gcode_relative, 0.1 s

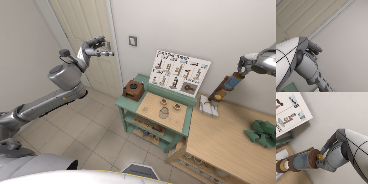R 699 -507 391, 7 -33 -94, 100 4 6, 5, tips 16 37 134, 17 69 135, 7 48 68, -11 46 60. L 580 242 544, 64 -77 1, -76 -64 -14, 104, tips 9 10 133, 25 -112 135, 7 -113 135, -11 -113 131. Base. Camera 133 13 749, 66 11 -75, 17 -99 0

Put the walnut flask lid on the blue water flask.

T1 G91 G1 X-0.6 Y-0.2 Z-0.5 A0.0 B0.0 C0.0 S0.0
